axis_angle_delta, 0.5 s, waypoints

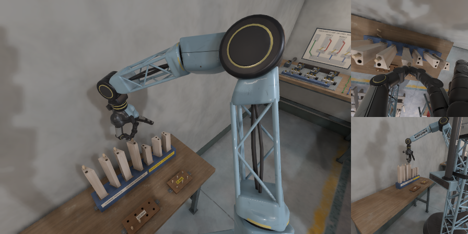R 590 339 346, 5 -5 -100, 72 -69 7, 0, tips 0 -12 176, 30 116 164, 0 6 178, -30 117 164. Base. Camera 26 193 908, 76 -10 -64, -13 -99 0

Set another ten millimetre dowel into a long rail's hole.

position: -9.5 -1.5 -3.9; rotation: 0.00 -0.05 1.00 4.7; gripper: 1.6; thumb: 0.0 -1.0 0.0; index: 0.0 0.8 -0.7; middle: 0.0 1.1 0.0; ring: 0.0 0.8 -0.6
base: 0.0 0.0 0.0
